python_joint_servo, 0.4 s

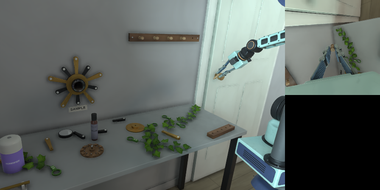R joints 81 26 80 110 -19 24 -109, 614 -64 339, 68 18 -71, -65 -30 -70, 18. Torso joints 393. Base. Camera -587 801 635, 91 -26 -32, -25 -97 5
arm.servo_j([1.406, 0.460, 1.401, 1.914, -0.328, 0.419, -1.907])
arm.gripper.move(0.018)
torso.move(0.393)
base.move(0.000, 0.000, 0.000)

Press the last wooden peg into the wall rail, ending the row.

arm.servo_j([1.340, 0.527, 1.398, 1.859, -0.353, 0.150, -1.905])
arm.gripper.move(0.000)
